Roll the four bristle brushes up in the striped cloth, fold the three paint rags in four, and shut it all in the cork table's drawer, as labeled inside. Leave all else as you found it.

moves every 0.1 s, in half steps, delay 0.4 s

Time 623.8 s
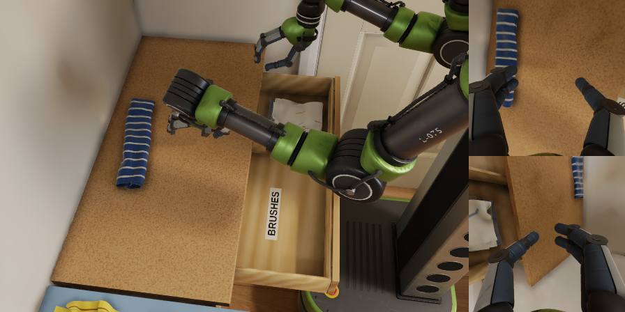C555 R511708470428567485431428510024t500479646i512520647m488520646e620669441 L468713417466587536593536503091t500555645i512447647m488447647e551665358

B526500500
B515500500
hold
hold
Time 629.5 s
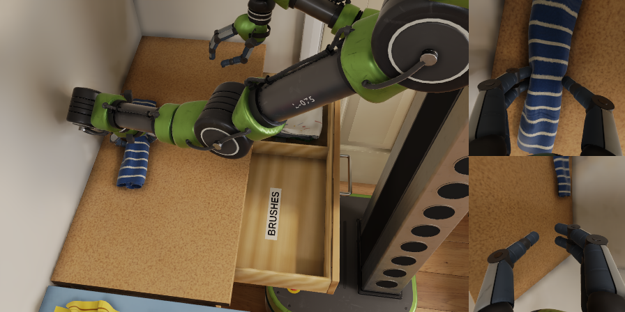C555 R485708474427567485431428510024t500479646i512520647m488520646e590669445 L433729424491594534600507506045t500531646i512471647m488467647e496649371

Lt500494499i500506499m500508499
L504498499
Lt500497500i500502500m500504500
L504498499499500498500i500503499m500505499
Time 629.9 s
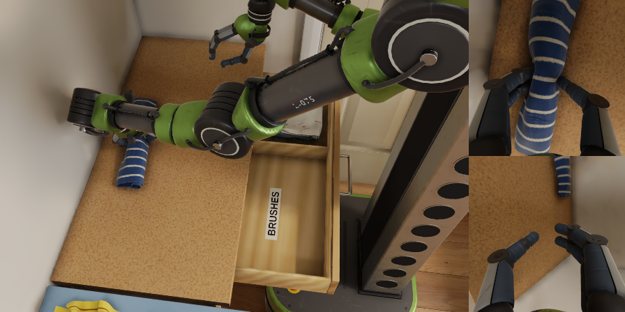C555 R485708474427567485431428510024t500479646i512520647m488520646e590669445 L434729424493594534600505506026t500521644i512480646m488476646e495648371

Lt500496499
Lt500494498i500505499m500507498
hold
hold
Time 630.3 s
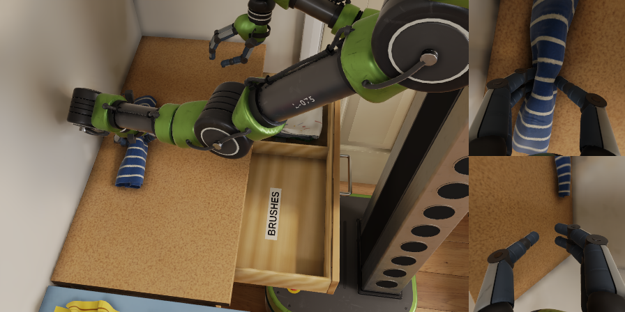C555 R485708474427567485431428510024t500479646i512520647m488520646e590669445 L434729424493594534600505506023t500519644i512482646m488477646e496649371

Lt500494498i500505499m500507498
Lt500493497i500505498m500508498
Lt500491497i500506498m500509498
Li500507498
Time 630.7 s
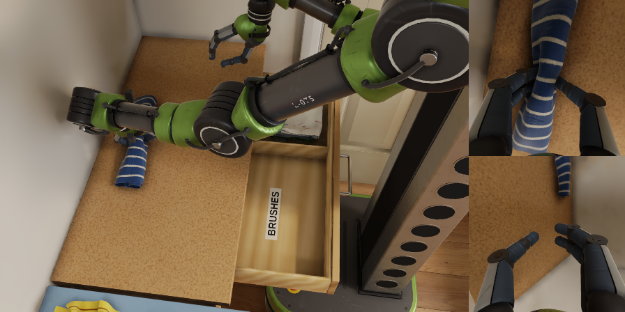C555 R485708474427567485431428510024t500479646i512520647m488520646e590669445 L434729424494594533600505506019t500517644i512484645m488479646e495648372

hold
hold
Lt500491497m500509497
hold
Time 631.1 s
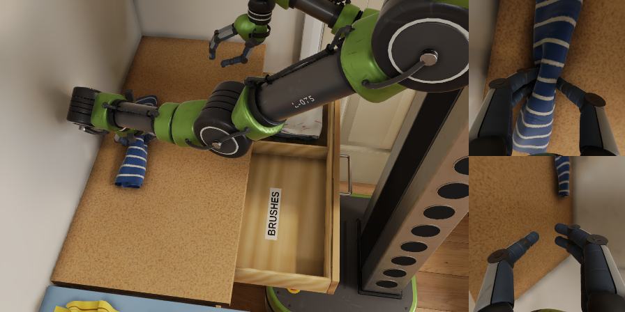C555 R485708474427567485431428510024t500479646i512520647m488520646e590669445 L434729424494594533600505506017t500516643i512485645m488480646e495648372

hold
hold
hold
hold
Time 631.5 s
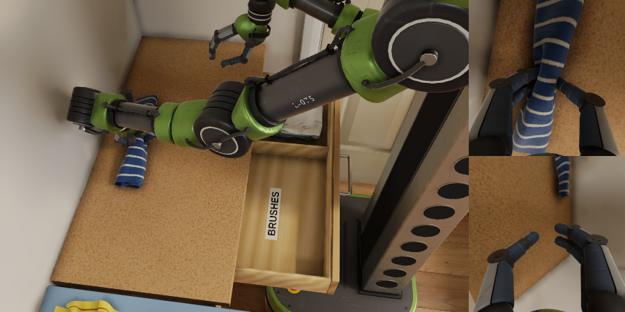C555 R485708474427567485431428510024t500479646i512520647m488520646e590669445 L434729424494594533600505506017t500516644i512485645m488480646e495648372

hold
hold
hold
hold
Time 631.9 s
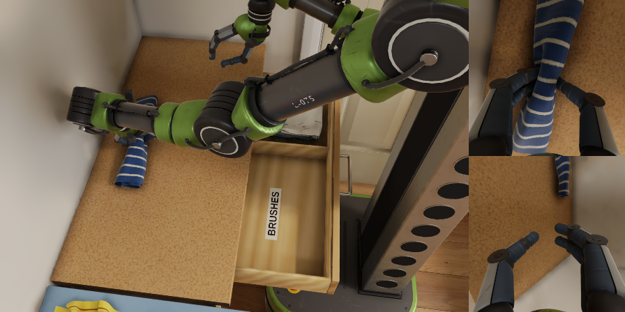C555 R485708474427567485431428510024t500479646i512520647m488520646e590669445 L434729424494594533600505506016t500516644i512485645m488480646e495648372

hold
hold
hold
hold
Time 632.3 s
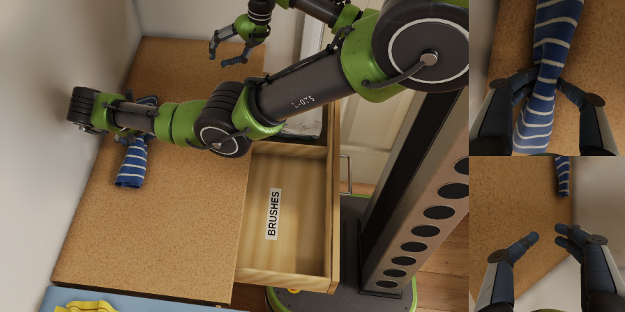C555 R485708474427567485431428510024t500479646i512520647m488520646e590669445 L434729424494594533600505506016t500516644i512485645m488480646e495648372

L503498498
L505494497501500502500
L506488498501500504500m500509498
L508482497
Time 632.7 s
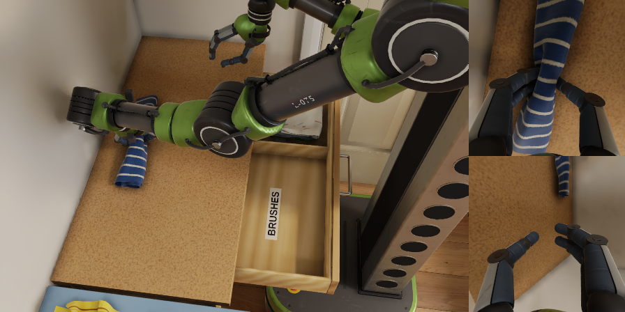C555 R485708474427567485431428510024t500479646i512520647m488520646e590669445 L434729424494594533600505506016t500516644i512485645m488480646e495648372

L509478499501500504500
L510476497499500506500t500493498m500506498
L510476497500500507500t500495499i500505499m500505499
L513476498499500508500t500496499i500504499m500504499
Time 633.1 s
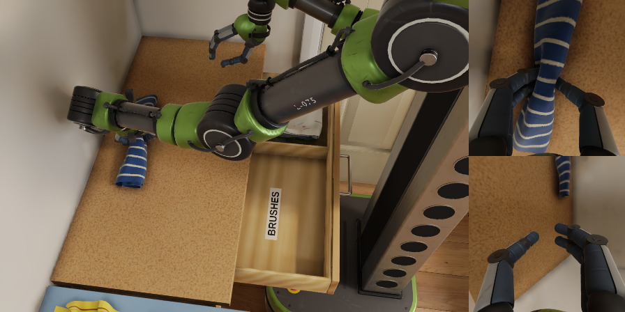C555 R485708474427567485431428510024t500479646i512520647m488520646e590669445 L434728424493594534600506506014t500515643i512485645m488482645e497650371

L515476497500500510500t500497500i500503500m500503500
L517478496500502510500t500498500i500502500m500501500
L518480494500502510500t500499500i500501500
L518480494500502510500
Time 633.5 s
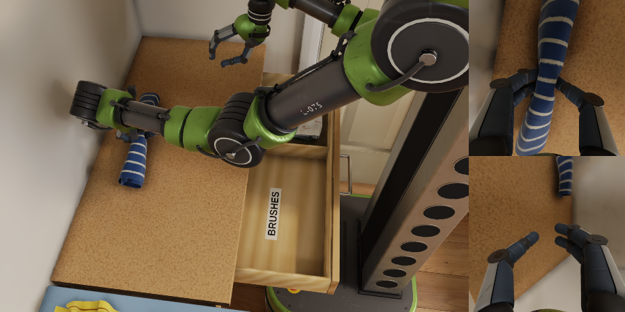C555 R485708474427567485431428510024t500479646i512520647m488520646e590669445 L435724423489594534599509506014t500515644i512486645m488483646e501653370

L519480496500500510500t500499500
L518480494500500510500m500500501
L517484496501502509500t500500501i500500501
L512486496500502507500
